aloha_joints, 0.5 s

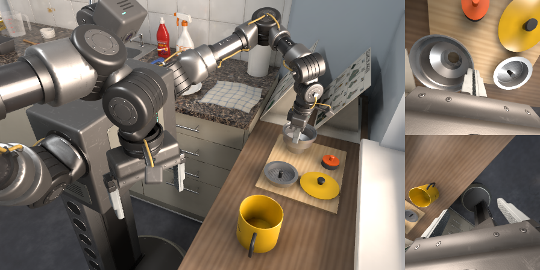R joints 153 34 -102 130 -72 55 -142, 326 -205 1198, 0 0 -100, -47 -88 0, 110. L joints 127 56 -135 107 -72 15 136, 471 451 950, 0 0 -100, 1 -100 0, 3. Torso joints 687. Base. Camera 592 -495 1629, -38 70 -60, 88 48 1
[2.223, 0.972, -2.362, 1.873, -1.249, 0.265, 2.380, 0.03, 2.675, 0.593, -1.777, 2.269, -1.260, 0.961, -2.484, 1.00, 0.687, 0.000, 0.000, 0.000]

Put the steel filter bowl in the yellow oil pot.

[2.341, 0.892, -2.328, 1.917, -1.308, 0.387, 2.363, 0.00, 2.677, 0.594, -1.779, 2.265, -1.264, 0.964, -2.492, 1.00, 0.686, 0.000, 0.000, 0.000]
